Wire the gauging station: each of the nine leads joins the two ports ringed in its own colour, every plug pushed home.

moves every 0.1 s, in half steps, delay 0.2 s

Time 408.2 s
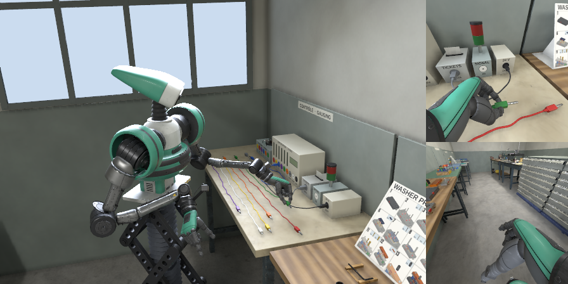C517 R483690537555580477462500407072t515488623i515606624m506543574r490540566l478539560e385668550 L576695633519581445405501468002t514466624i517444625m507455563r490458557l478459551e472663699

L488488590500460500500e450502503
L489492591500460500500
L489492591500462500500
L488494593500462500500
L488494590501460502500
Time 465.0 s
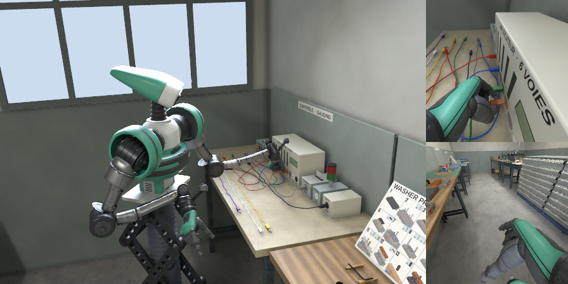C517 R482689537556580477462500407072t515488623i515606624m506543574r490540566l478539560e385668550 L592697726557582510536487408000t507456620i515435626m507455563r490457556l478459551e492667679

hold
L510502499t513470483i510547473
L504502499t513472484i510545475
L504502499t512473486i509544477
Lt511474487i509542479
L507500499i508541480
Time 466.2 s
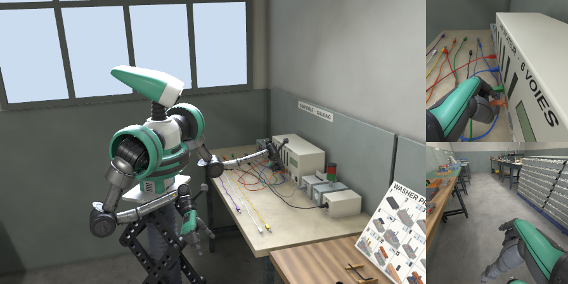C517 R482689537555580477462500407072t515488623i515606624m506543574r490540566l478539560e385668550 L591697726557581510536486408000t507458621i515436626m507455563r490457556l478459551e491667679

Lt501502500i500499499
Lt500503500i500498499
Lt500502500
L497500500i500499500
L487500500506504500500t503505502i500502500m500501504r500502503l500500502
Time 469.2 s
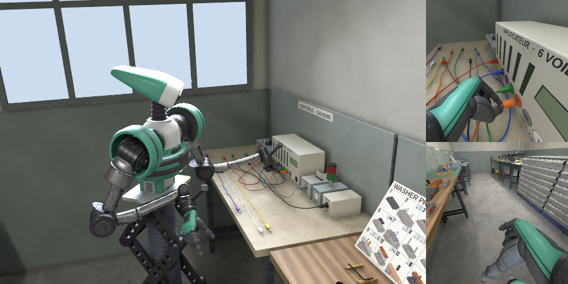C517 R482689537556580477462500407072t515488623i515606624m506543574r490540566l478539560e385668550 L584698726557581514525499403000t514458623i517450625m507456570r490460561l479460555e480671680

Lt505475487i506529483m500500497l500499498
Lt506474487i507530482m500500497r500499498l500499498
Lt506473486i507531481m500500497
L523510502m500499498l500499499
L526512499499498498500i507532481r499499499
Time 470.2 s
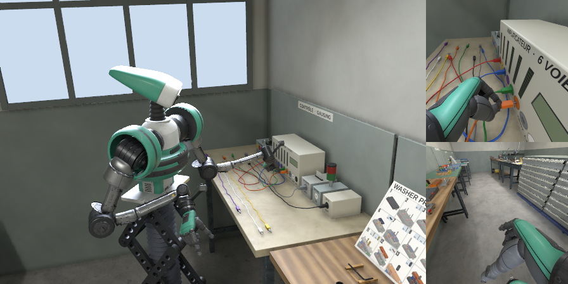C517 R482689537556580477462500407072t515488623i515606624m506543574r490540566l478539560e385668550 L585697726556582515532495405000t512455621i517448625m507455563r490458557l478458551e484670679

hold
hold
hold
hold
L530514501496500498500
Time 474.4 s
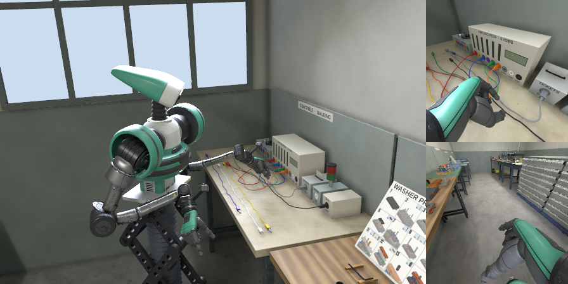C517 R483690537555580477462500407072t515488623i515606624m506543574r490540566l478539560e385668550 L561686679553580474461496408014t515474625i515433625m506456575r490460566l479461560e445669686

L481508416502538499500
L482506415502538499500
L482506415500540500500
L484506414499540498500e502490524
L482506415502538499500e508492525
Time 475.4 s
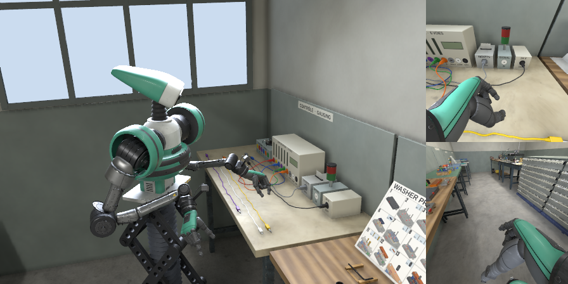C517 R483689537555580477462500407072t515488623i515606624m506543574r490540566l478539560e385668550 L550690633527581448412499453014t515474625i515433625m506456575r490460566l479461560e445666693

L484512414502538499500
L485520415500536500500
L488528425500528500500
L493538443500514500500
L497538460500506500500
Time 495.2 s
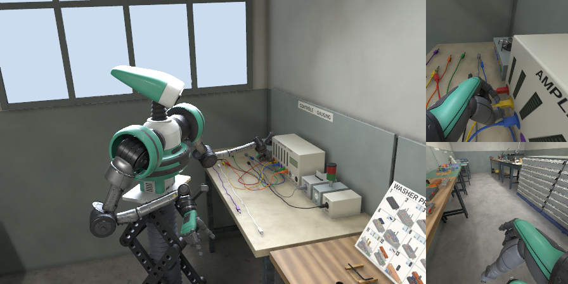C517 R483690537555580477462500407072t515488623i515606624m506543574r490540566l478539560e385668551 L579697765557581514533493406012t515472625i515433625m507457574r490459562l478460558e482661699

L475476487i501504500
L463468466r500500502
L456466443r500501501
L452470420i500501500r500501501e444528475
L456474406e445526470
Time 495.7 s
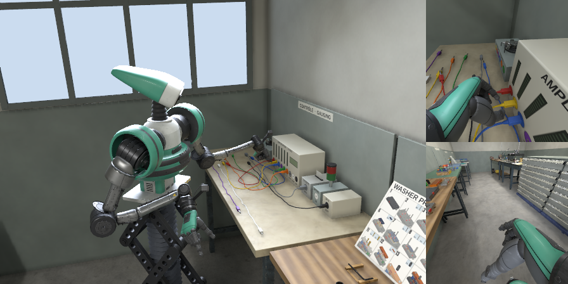C517 R483689537555580477462500407072t515488623i515606624m506543574r490540566l478539560e385668550 L573692760557581514533493406012t515472625i515434626m507457574r490459565l479461560e475665697

L458478399e450524467
L461480396e456520464
L464482404e463516466
L468484414e470512471
L474488430e478510477
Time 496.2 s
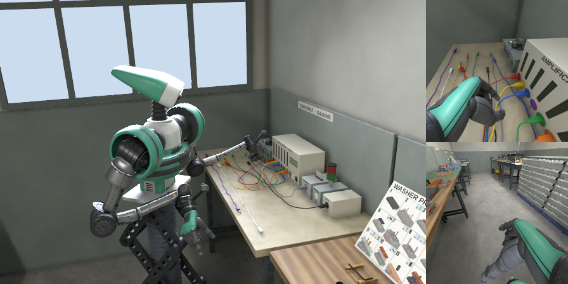C517 R483689537555580477462500407072t515488623i515606624m506543574r490540566l478539560e385668551 L562686736557581514533493406012t515472625i515434626m507457574r490460566l479461560e462670688

L481490448e484508482
L491494468e492504488
L497498487e497500497
hold
hold
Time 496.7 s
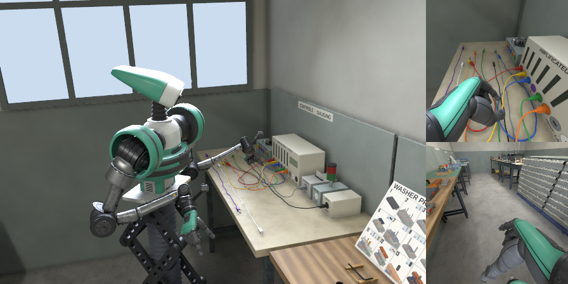C517 R483689537555580477462500407072t515488623i515606624m506543574r490540566l478539560e385668550 L557683722557581514533492406012t515472625i515434626m507457574r490460566l479461560e458672684

hold
B498500492
B494500478
B489500461
B485501447
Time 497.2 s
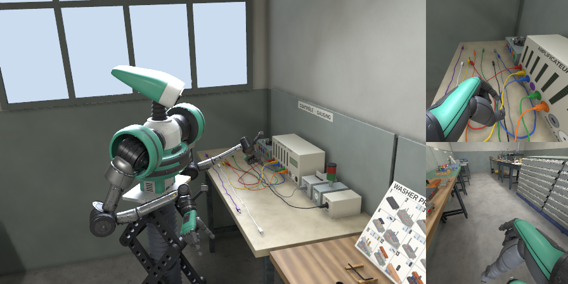C517 R480690536555580476460500408072t515488623i515606624m506543574r490540566l478539560e383668552 L559683719557581512531492405012t515472625i515434626m507457574r490460566l479461560e459672684

B482501436
B481501430
B480501428
B481502431
B483502439
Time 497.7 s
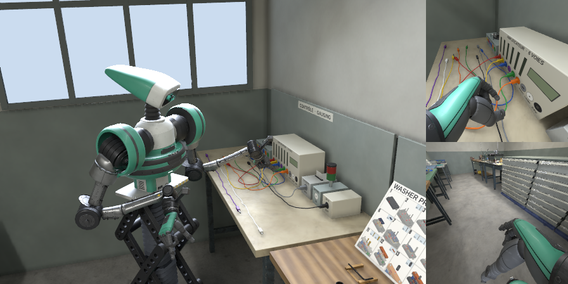C517 R455689533548580464440500420072t515488623i515606624m506543574r490540566l478539560e364668570 L572683693559581499509492401012t515472625i515434626m507457574r490460566l479461560e467672681

B487501452
B491500467
B496500483
hold
hold
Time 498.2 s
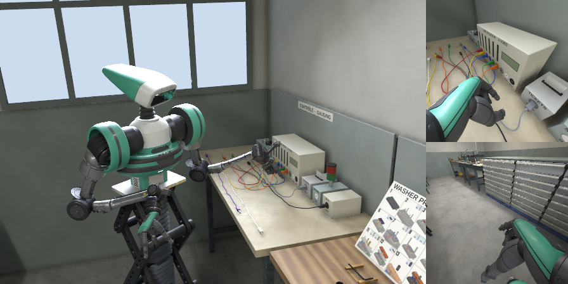C517 R437689534542580457429500430072t515488623i515606624m506543574r490540566l478539560e354668583 L578683675558581490494492400012t515472625i515434626m507457574r490460566l479461560e472672679

hold
hold
hold
hold
hold
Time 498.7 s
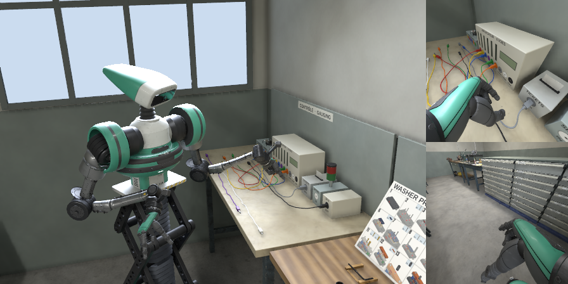C517 R437689534542580457429500430072t515488623i515606624m506543574r490540566l478539560e353668584 L578683674558581490494492401012t515472625i515434626m507457574r490460566l479461560e473672679

hold
L491502487500502500500t500501500i499498500
L484502472500506500500
L472504455502516499500i500499500
L466506445502528499500e459494520
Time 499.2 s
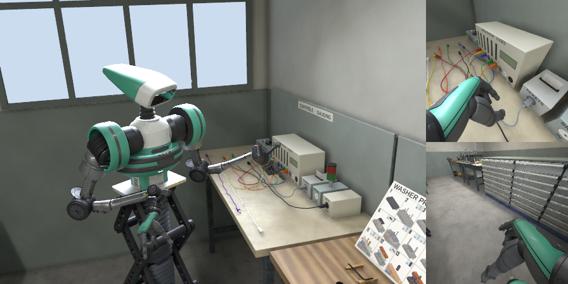C517 R438689534542580457429500430072t515488623i515606624m506543574r490540566l478539560e353668584 L577683672557581489492492401013t515473625i515433626m507457574r490460566l479461560e471672678

L463506439502534499500e457486539
L463506439502538499500e459482541
L463508439502538499500e459484532
L463508439502538499500e461484528
L463508439502538499500e465482530
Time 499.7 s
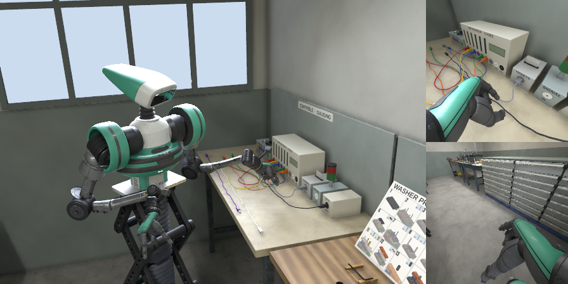C517 R437689534542580457429500430072t515488623i515606624m506543574r490540566l478539560e353668584 L567685656553581474464494407013t515473625i515433626m507457574r490460566l479461560e461669685

L462506440502538499500e470480529
L463506439502538499500e475480529
L465508438500538497500e482480528
L465508438500538497500e487480527
L465506438502538499500e494480526
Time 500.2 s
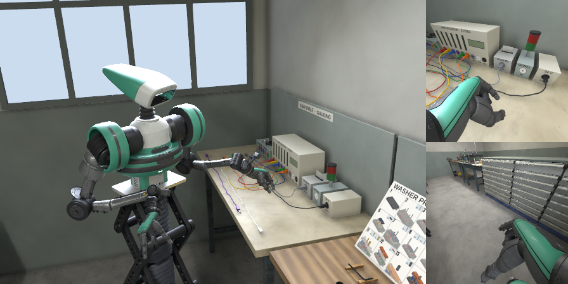C517 R437689534542580457429500430072t515488623i515606624m506543574r490540566l478539560e353668584 L557687639543581459435496424013t515473625i515433626m507457574r490460566l479461560e454664693

L465506438502538499500e501482526
L465506438502538499500e507484523
L465508438502538499500e512486524
L466506437502538499500e518486521
L466508437502538499500e524488519
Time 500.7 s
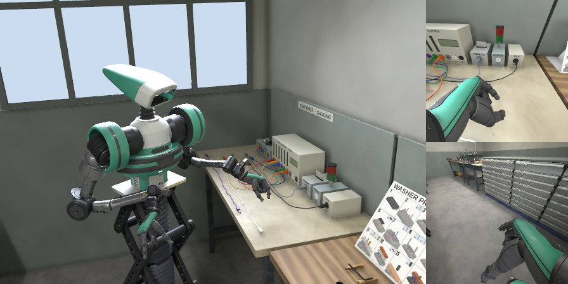C517 R437690534542580457429500430072t515488623i515606624m506543574r490540566l478539560e353668584 L548689625530581449415498447013t515473625i515433626m507457574r490460566l479461560e454661698

L468510438502536499500e529490515
L468518435502536499500e532496509
L471526435502534499500e533502501
L479534445500522500500e522512489
L486540456499510498500e509518479
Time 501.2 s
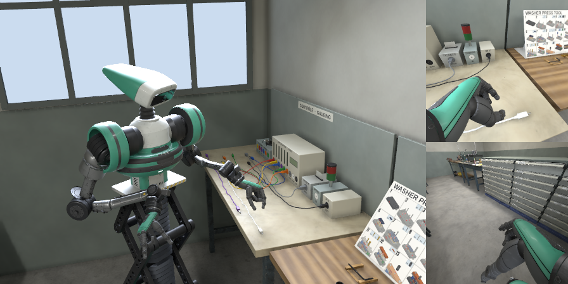C517 R437689534542580457429500430072t515488623i515606624m506543574r490540566l478539560e353667584 L538693606512582443402500480013t515473625i515433626m507457574r490460566l479461560e462659701

L494536471
L498528486
L500514494
hold
hold
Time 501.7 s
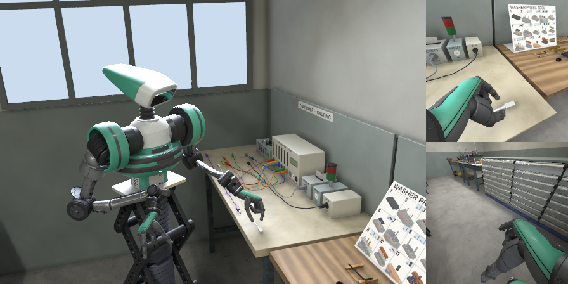C517 R437689534542580457429500430072t515488623i515606624m506543574r490540566l478539560e353668584 L536701599510581443401501485013t515473625i515433626m507457574r490460566l479461560e463662697

L500500500
L502502499
L505508490500498503500
L509516479500494503500
L512526474500492500500
L511530472500494500500
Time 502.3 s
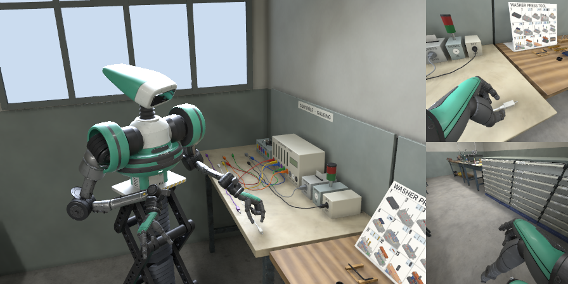C517 R437689534542580457429500430072t515488623i515606624m506543574r490540566l478539560e353668584 L536703597510581443401500483013t515473625i515433626m507457574r490460566l479461560e463664694

L506526479500496500500
L502518487
L500510494
L500504500
hold
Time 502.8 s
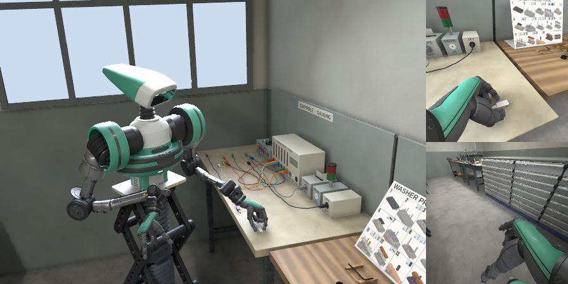C517 R437689534542580457429500430072t515488623i515606624m506543574r490540566l478539560e353668584 L538709593512581443402500480013t515473625i515433626m507457574r490460566l479461560e462668688

Lt500501500
Lt500496500i500504500
Lt499494500i500506500
Li500506500
Lt499494500i500506500
Lt500494500i501506500
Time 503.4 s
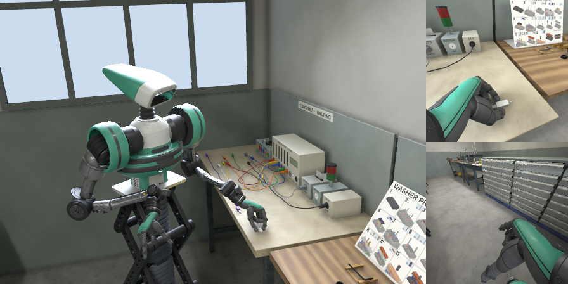C517 R437689534542580457429500430072t515488623i515606624m506543574r490540566l478539560e353668584 L538709593512581443402500480006t516469625i515438626m507457574r490460566l479461560e462668688

Lt500494500i501506500
Lt500493498i501507498
Lt501484494i503516494m500500497r500500498l500500498
Lt502476490i504523489r500500497
Lt500484494i502515494m500500497r500500497l501500497
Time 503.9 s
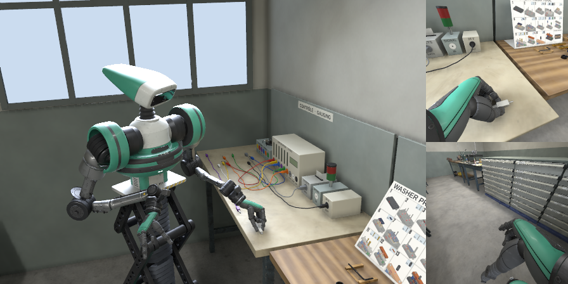C517 R437689534542580457429500430072t515488623i515606624m506543574r490540566l478539560e353668584 L538709593512581443402500480002t516466625i516442626m507457574r490460565l479461559e462668688

Lt500488496i500511496m500500497r500500497
Lm500500497r500500497l501499497
Lt501488496m500500497r500500497
Lm500500497r500500497l500500498
Lm500500497r500499497l500500498
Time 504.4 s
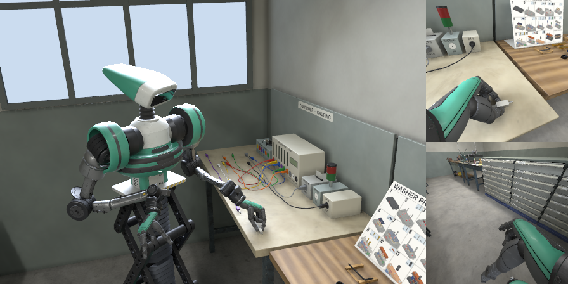C517 R437689534542580457429500430072t515488623i515606624m506543574r490540566l478539560e353668584 L538709593512581443402500480001t516465625i516442626m507456568r490460560l479460554e462668688

L500498500
L500482500m500500497r500499498l500499498
L500462500
L501440502500492500500e506502498
L505430506500484500500m500499498r499499499l500499499
L519440518500472500500t501487496i502514495
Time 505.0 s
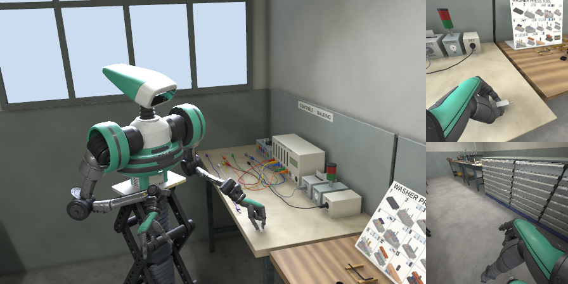C517 R437689534542580457429500430072t515488623i515606624m506543574r490540566l478539560e353668584 L538704593512581443402500479001t516466624i516442626m507456564r490459557l479459552e463668688

L533458529500464500500t502484495i503516494r500499499
L541474538500462500500t502482493i503518492r500499499
L544484541502462499500t502479492i504521491e509512474
L545490543502460499500t502481493i503518492e526508481
L547490542500460500500t501488496i502512496e529508478
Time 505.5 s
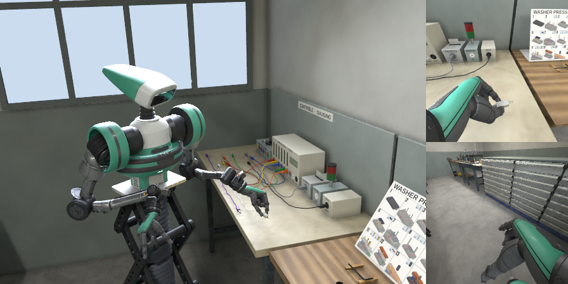C517 R437689534542580457429500430072t515488623i515606624m506543574r490540566l478539560e353668584 L545692599526581447410500456002t516465624i516442626m507455563r490458556l478459551e461671681

L544490541500460500500e519510467
L544492541500460500500i502512496e526510469
L545492540502460499500t501487496i502513495e539506474
L547490542502460499500t502488497i502512496e543504473
L545490540500460500500e535506464
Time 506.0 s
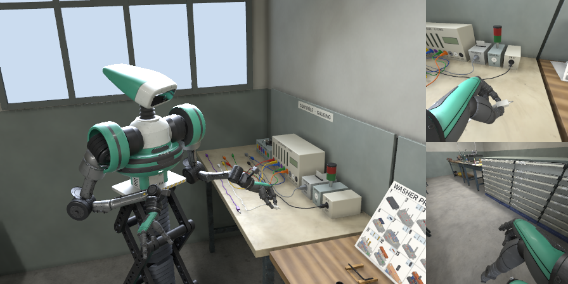C517 R437690534542580457429500430072t515488623i515606624m506543574r490540566l478539560e353668584 L558690611544581461433500425002t516465624i516442626m507455563r490457556l478459551e469674674

L545490540500460500500
L547490539501462502500t501488496
L547490539501462502500t501487495i502514495
L547490539500460500500t501488496i502512496
L548490540502460499500
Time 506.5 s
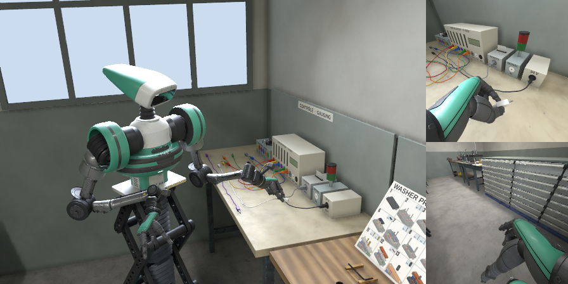C517 R437689534542580457429500430072t515488623i515606624m506543574r490540566l478539560e353668584 L571687622554581479463501407002t516465625i516441626m507455563r490457556l478459551e478675663

L548492540502460499500t501487496i502514495e550490462
L548494540500460500500t501489497i501513496
L550498536500460500500
L553506534500462500500i502512496
L556520534500464500500t501488496
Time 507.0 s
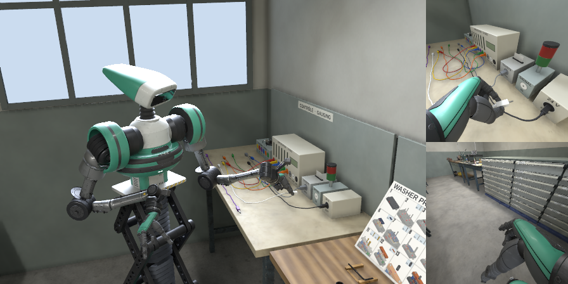C517 R437689534542580457429500430072t515488623i515606624m506543574r490540566l478539560e353668584 L584685634559581500499501400002t516466625i516442626m507455562r490457556l478459551e490672653

L559532531500468500500t501486495i502513495
L554542522500480500500t501484494i502515494
L544546515500492500500t502481494i503518493
L532538509t503479492i504520491
L521526506t503477491i504523490
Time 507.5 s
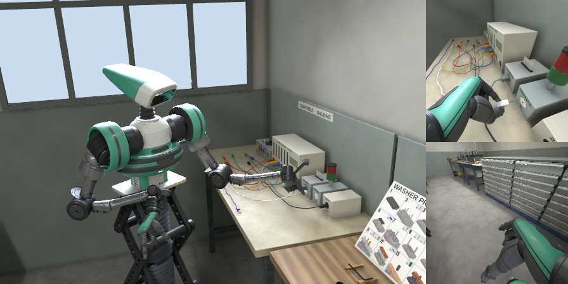C517 R438690534542580457429500430072t515488623i515606624m506543574r490540566l478539560e353668584 L598693642557581515524501403002t516466624i516442626m507455562r490457556l478459551e502666645

L510514502t503475490i504525488
Lt503482493i500518492
Lt503489497i500512496
L500498500i501511496
hold
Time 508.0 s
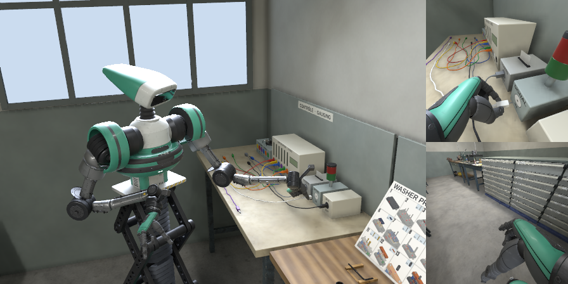C517 R437689534542580457429500430072t515488623i515606624m506543574r490540566l478539560e353668584 L602698643557581515524501403001t515465624i517442626m507455562r490457556l478459551e504665644

Lt502488496
hold
L500498500
hold
hold
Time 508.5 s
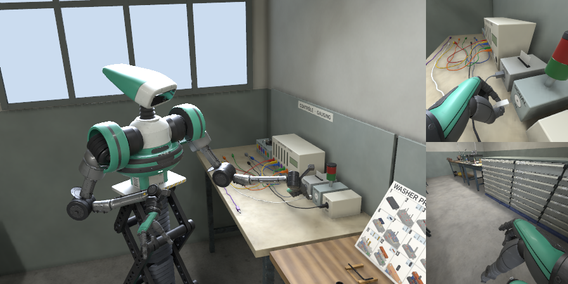C517 R437689534542580457429500430072t515488623i515606624m506543574r490540566l478539560e353668584 L602698643557581515524501403002t516466624i516442626m507455562r490457556l478459551e504665644

hold
L503500500500502500500
L506500500500506500500
L508500501
L513498502
L513498502
L511498501
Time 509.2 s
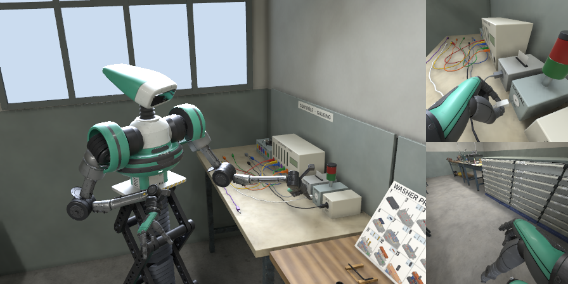C517 R437689534542580457429500430072t515488623i515606624m506543574r490540566l478539560e353668584 L604698643557581514522501402002t516466624i516442626m507455562r490457556l478459551e505665645

L510500502
L510500502
hold
L503498500t501487496i502514495
Lt502485495i503516494
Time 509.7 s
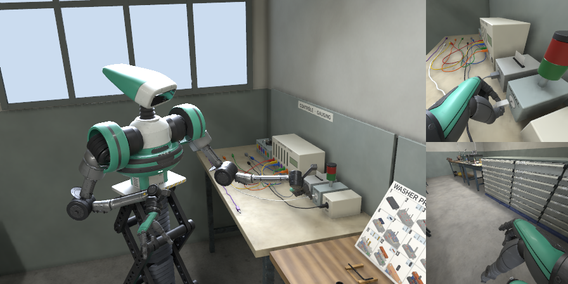C517 R437689534542580457429500430072t515488623i515606624m506543574r490540566l478539560e353668584 L606698643557581514522501402002t516465624i516442626m507455562r490457556l478459551e506664644

Lt502482494i503519493
Lt503479492i504522490
L502500499t503476491i505524489
L503500497t503475490i505525488
L509500495502492499500
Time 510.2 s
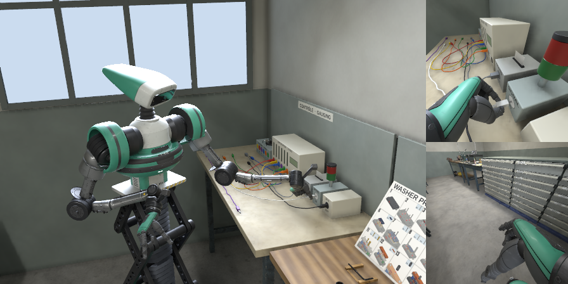C517 R437689534542580457429500430072t515488623i515606624m506543574r490540566l478539560e353668584 L606697644557581514522501402001t516465624i517442626m507455562r490457556l478459551e506664644

L515498495503486500500t503478491i504522490
L515498495503488500500t504475490i505525489
hold
Lt504477490i504526488
Lt504477491
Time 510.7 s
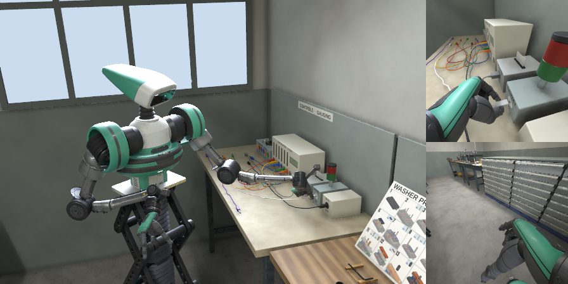C517 R437689533542580457429500430072t515488623i515606624m506543574r490540566l478539560e353668584 L608697643556581520529503404001t515464624i516441626m507455562r490457556l478459551e510660641

hold
Lt505474489i506530485
L510500499499496498500t506470486i507534482
L514500498500492497500t505469485i507534481
Lt506469485
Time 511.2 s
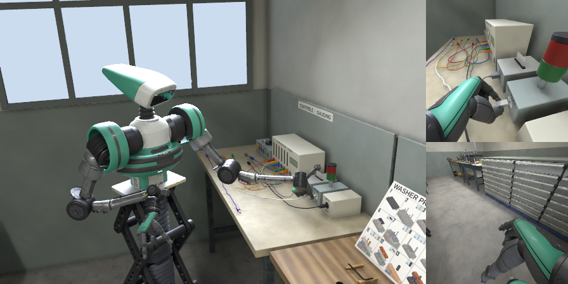C517 R437689534542580457429500430072t515488623i515606624m506543574r490540566l478539560e353668584 L608697643556581520529503404000t515464624i516441626m507455562r490457556l478459551e511660640

hold
hold
L517500498502496499500t507468484i508536479
L520500499502492499500t508466483i509538478
L520500499502494499500i508538478
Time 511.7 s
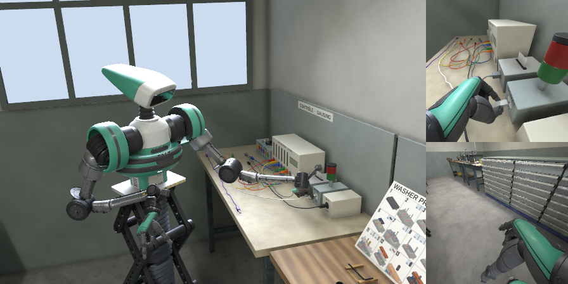C517 R437689534542580457429500430072t515488623i515606624m506543574r490540566l478539560e353668584 L608697643555580522533503406000t514463624i516441626m507455562r490457556l478459551e513658639

hold
L511500498
hold
Lt512468483
L510500496499500498500
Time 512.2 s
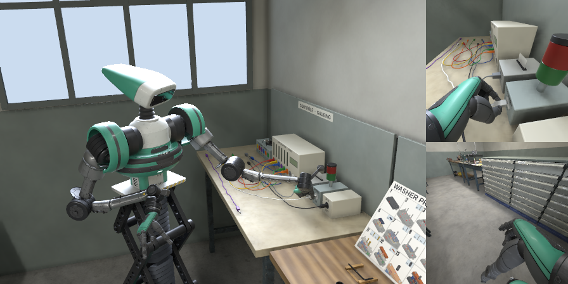C517 R437689534542580457429500430072t515488623i515606624m506543574r490540566l478539560e353668584 L609697643554580525537504407000t511462623i516440626m507455562r490457556l478459551e515655637

L513500494499496498500
L515500493500494497500
L515498495502496499500t512470485i508539478
hold
hold
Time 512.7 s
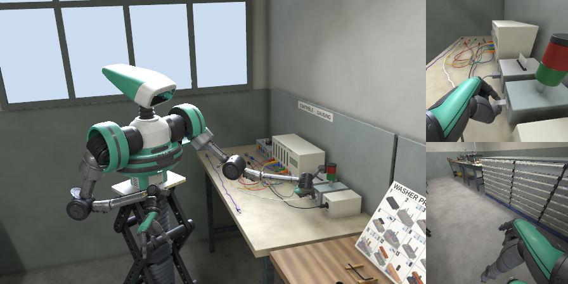C517 R437689534542580457429500430072t515488623i515606624m506543574r490540566l478539560e353668584 L610697643554580527540504408000t512460622i516438626m507455562r490457556l478459551e517652636

L516500494500496497500
L519500491500494497500t514472485
L519500494500496497500
Lt508471484i509542477
hold
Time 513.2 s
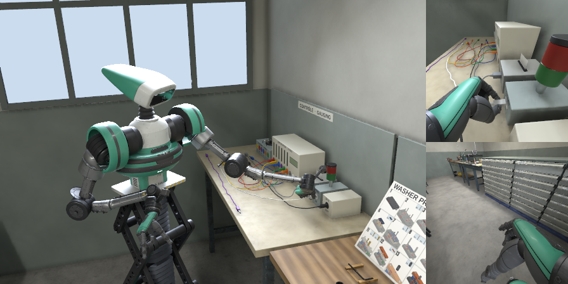C517 R437689534542580457429500430072t515488623i515606624m506543574r490540566l478539560e353668584 L611697643553579530544505410000t512458622i515436626m507455562r490457556l478459551e520649634

hold
L518502493499500498500
L519502491500498497500
L518498493500498497500
L516494497500498497500t510476487
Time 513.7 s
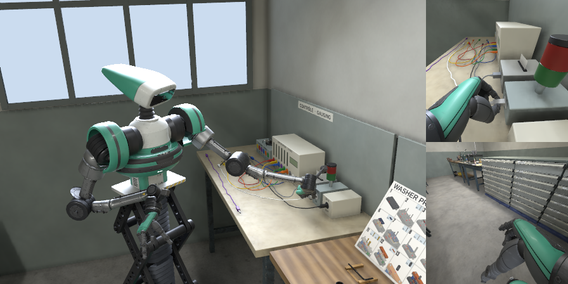C517 R437689534542580457429500430072t515488623i515606624m506543574r490540566l478539560e353668584 L612698643553579531545505411000t510455620i515434627m507455562r490457556l478459551e522646632

L516496497
L516498494t510475486
hold
hold
hold
